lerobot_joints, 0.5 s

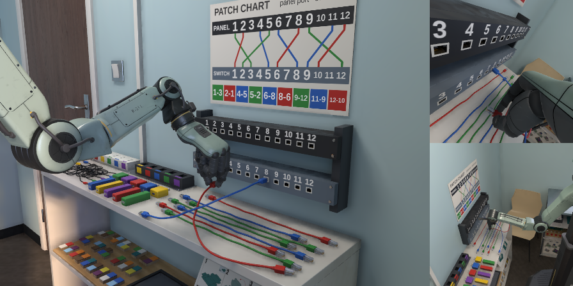R joints -83 26 83 -35 -98 82, 266 583 113, -2 14 -99, 100 -8 -3, 1, tips 20 42 148, 22 70 150, 8 54 76, -13 52 68. Torso joints 701. Base. Camera 698 -254 411, -45 87 -20, 89 45 0
{"j1.pos": -83.0, "j2.pos": 25.8, "j3.pos": 83.3, "j4.pos": -35.3, "j5.pos": -98.0, "j6.pos": 81.9, "grip.pos": 1, "thumb_x.pos": 19.7, "thumb_y.pos": 41.6, "thumb_z.pos": 148.1, "index_x.pos": 21.5, "index_y.pos": 69.5, "index_z.pos": 149.8, "middle_x.pos": 8.1, "middle_y.pos": 54.0, "middle_z.pos": 76.0, "ring_x.pos": -13.5, "ring_y.pos": 51.9, "ring_z.pos": 67.5, "t1.pos": 700.5, "forward.pos": 0.0, "left.pos": 0.0, "turn_left.pos": 0.0}

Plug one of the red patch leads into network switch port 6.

{"j1.pos": -80.9, "j2.pos": 33.3, "j3.pos": 72.4, "j4.pos": -38.6, "j5.pos": -101.4, "j6.pos": 92.5, "grip.pos": 0, "thumb_x.pos": 21.2, "thumb_y.pos": 50.6, "thumb_z.pos": 145.6, "index_x.pos": 23.0, "index_y.pos": 60.5, "index_z.pos": 147.3, "middle_x.pos": 8.1, "middle_y.pos": 54.2, "middle_z.pos": 76.6, "ring_x.pos": -13.4, "ring_y.pos": 52.0, "ring_z.pos": 67.4, "t1.pos": 700.5, "forward.pos": 0.1, "left.pos": 0.0, "turn_left.pos": 0.0}
